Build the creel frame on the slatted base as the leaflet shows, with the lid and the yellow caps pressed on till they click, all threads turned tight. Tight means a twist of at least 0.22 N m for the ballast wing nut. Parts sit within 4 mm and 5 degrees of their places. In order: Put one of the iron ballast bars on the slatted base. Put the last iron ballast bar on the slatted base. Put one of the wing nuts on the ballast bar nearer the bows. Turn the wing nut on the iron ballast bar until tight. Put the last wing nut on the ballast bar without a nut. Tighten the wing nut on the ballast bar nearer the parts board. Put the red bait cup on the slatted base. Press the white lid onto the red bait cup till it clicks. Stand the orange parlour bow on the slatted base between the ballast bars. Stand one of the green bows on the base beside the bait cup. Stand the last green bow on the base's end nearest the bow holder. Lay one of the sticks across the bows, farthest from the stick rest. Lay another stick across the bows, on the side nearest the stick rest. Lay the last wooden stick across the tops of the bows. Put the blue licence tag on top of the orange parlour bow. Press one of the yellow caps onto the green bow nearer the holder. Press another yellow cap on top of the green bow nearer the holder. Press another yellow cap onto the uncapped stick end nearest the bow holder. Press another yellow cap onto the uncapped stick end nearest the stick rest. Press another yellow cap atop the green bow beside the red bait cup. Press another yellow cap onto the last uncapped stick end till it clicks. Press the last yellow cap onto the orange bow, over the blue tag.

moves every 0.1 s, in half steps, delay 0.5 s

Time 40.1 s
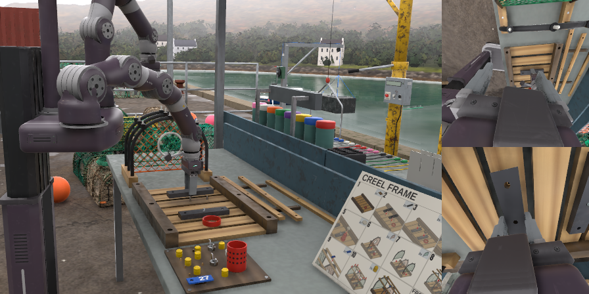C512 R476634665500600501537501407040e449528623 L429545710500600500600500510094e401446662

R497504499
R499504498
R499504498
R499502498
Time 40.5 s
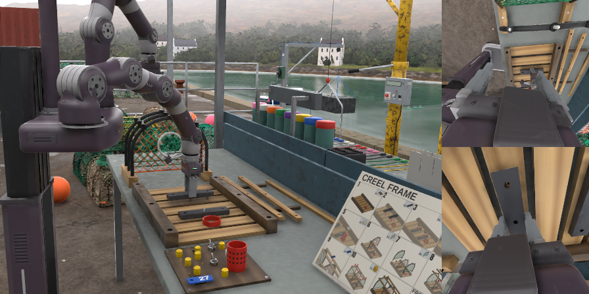C512 R476636665500600501537501407040e449530622 L429545710500600500600500510094e401446662

R497504499
R497508497500500500512
R499504498
hold
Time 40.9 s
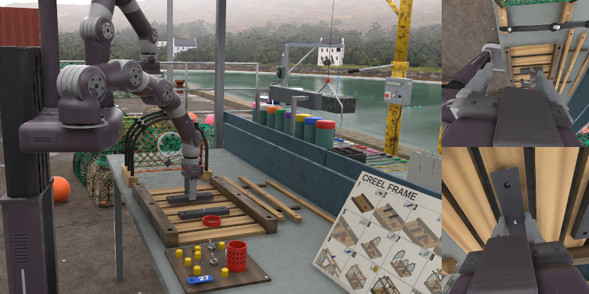C512 R476639665500600500537500407040e449533622 L429545710500600500600500510094e401446662

hold
hold
hold
R497498497
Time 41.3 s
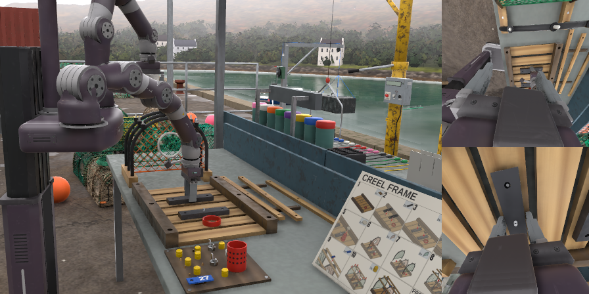C512 R476640665500600500537501407052e449535622 L429545710500600500600500510094e401446662

hold
hold
hold
R497500497
hold
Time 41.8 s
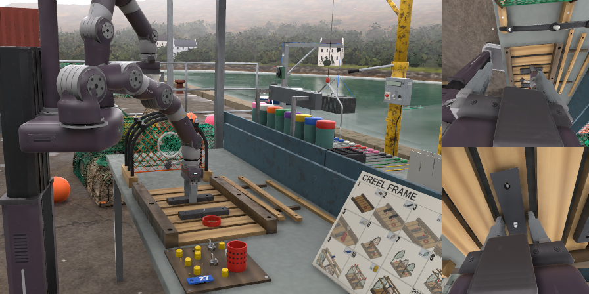C512 R476641665500600500537501407052e449536622 L429545710500600500600500510094e401446662

hold
R499492498
R499474498
R500454494500500500477
R505440471500492500500
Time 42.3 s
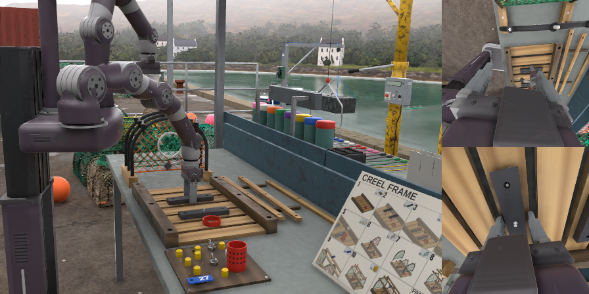C512 R476641665500600500537501407052e449536622 L429545710500600500600500510094e401446662

R509436442500482500500
R515448410500472500500
R520462387498462501500
R522474374498458501500
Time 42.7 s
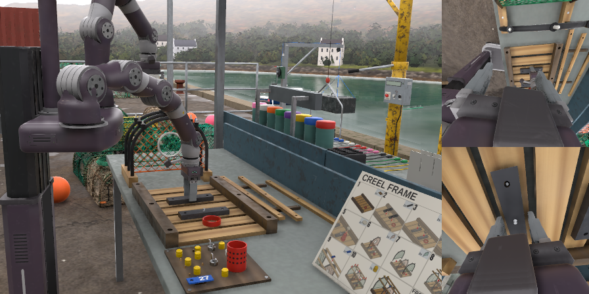C512 R476638665500600501537501407051e449534622 L429545710500600500600500510094e401446662

R521480372498456501500
R522486374498456501500
R524490373498456501500
R523496371497456499500
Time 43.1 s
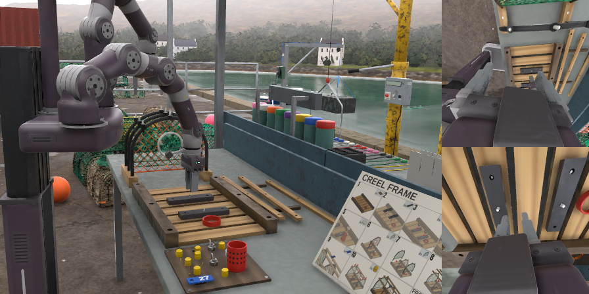C512 R478627651500600501551501414029e452516618 L429545710500600500600500510094e401446662

R521498372497458499500
R523498371500458500500
R524500373500456500500
R523500371497456499500
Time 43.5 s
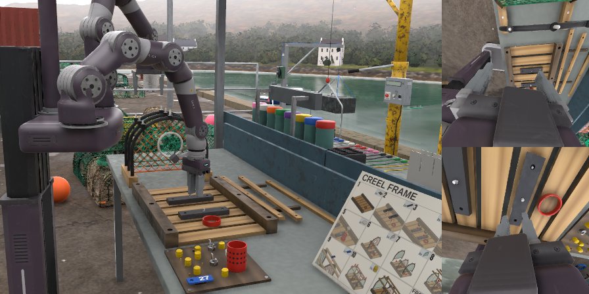C512 R483623625499600501576501435029e459504605 L429545710500600500600500510094e401446662

R523500371497456499500
R521504372497458499500
R523508371499458498500
R524512373500456500500
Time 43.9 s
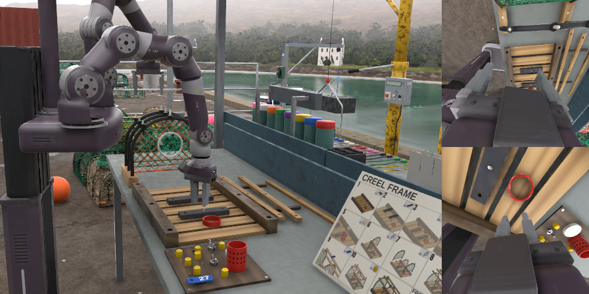C512 R489623598500600501592501461029e467500589 L429545710500600500600500510094e401446662

R524516375497456499500
R520520385497462499500
R517518403497468499500
R514514425497474499500
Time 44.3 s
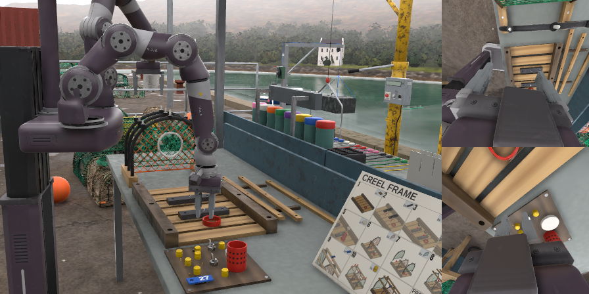C512 R494624571500600501600500492029e473499570 L429545710500600500600500510094e401446662

R508510449497482499500
R503504473499490498500
hold
R499498498
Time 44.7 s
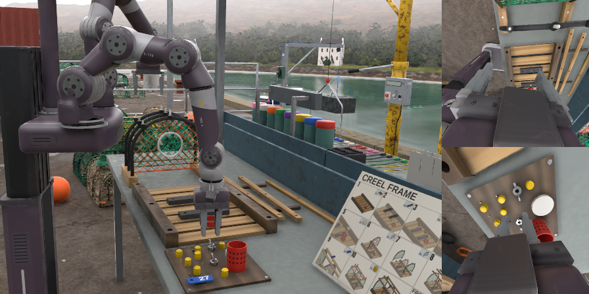C512 R498627547500600501598500521029e476503551 L429545710500600500600500510094e401446662

hold
hold
hold
hold
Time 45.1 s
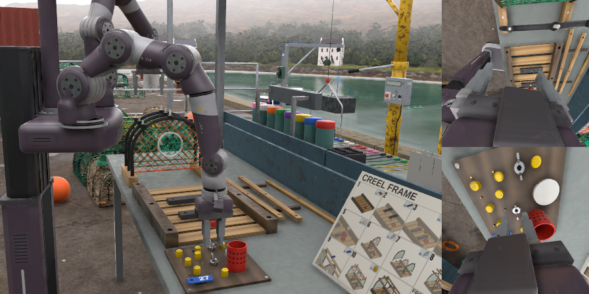C512 R500629537500600501595500532029e477506542 L429545710500600500600500510094e401446662

R501498502
hold
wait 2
R499520498
R499542496499500503500
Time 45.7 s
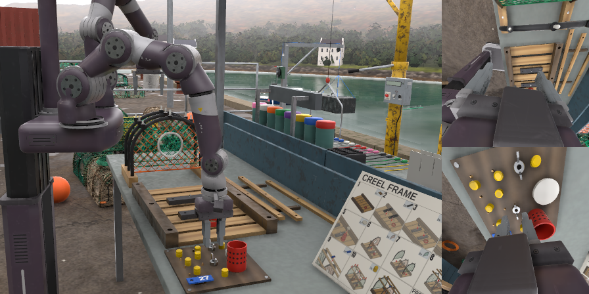C512 R500629537500600500595499532029e477506542 L429545710500600500600500510094e401446662

R499554496
R501552497
R499540498
R497524499
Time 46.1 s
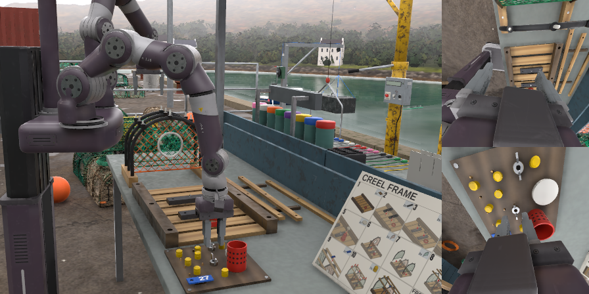C512 R500629538500600500595500532029e477506542 L429545710500600500600500510094e401446662

R498510501
R498504501499500498471
hold
hold
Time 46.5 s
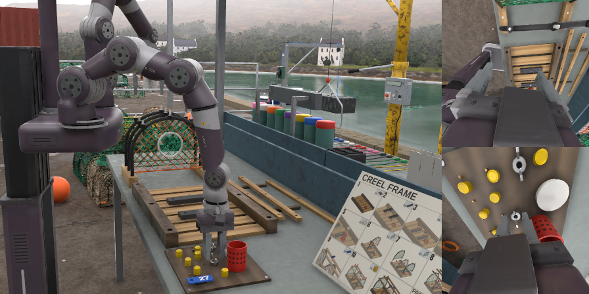C512 R501640537499600500595501532029e479517542 L429545710500600500600500510094e401446662

hold
hold
hold
R500480500
